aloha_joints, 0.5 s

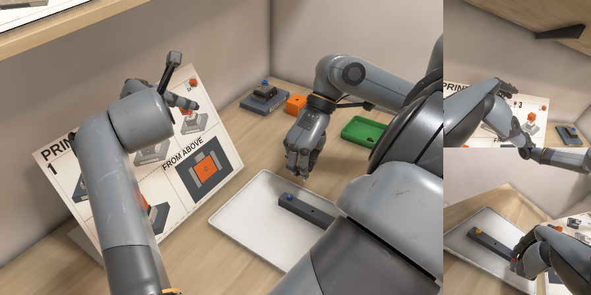R joints -10 21 -25 135 44 -90 -44, 349 -79 93, 0 1 -100, 11 99 1, 5, tips 17 36 123, 24 57 125, 6 57 124, -14 43 56. L joints 12 51 -9 114 -112 44 -126, 557 107 308, 16 -81 -56, -99 -16 -5, 96, tips 17 13 122, 29 -106 123, 6 -107 125, -18 -107 121. Torso joints 721. Base. Camera 56 504 684, 53 -57 -63, -77 -63 -7
[0.216, 0.897, -0.150, 1.982, -1.951, 0.772, -2.206, 1.00, 0.017, 0.013, 0.122, 0.029, -0.106, 0.123, 0.006, -0.107, 0.125, -0.018, -0.107, 0.121, -0.178, 0.360, -0.428, 2.353, 0.773, -1.574, -0.772, 0.05, 0.017, 0.036, 0.123, 0.024, 0.057, 0.125, 0.006, 0.057, 0.124, -0.014, 0.043, 0.056, 0.721, 0.000, 0.000, 0.000]

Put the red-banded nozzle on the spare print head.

[0.217, 0.898, -0.150, 1.982, -1.950, 0.773, -2.206, 1.00, 0.017, 0.013, 0.122, 0.029, -0.106, 0.124, 0.006, -0.107, 0.125, -0.018, -0.107, 0.121, 0.007, 0.394, -0.162, 2.111, 0.970, -1.612, -0.863, 0.00, 0.019, 0.049, 0.119, 0.023, 0.049, 0.122, 0.006, 0.051, 0.121, -0.013, 0.042, 0.056, 0.721, 0.000, 0.000, 0.000]
